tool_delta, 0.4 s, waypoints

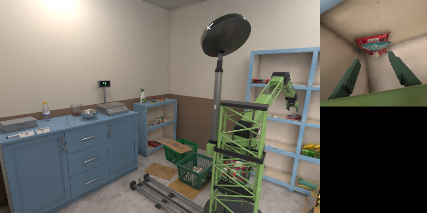R 1553 453 2004, 53 72 44, -63 0 78, 70. Base. Camera 561, 0 20 98, 100 -1 0

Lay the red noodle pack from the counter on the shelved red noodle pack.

R548501443500505500500 B500500500
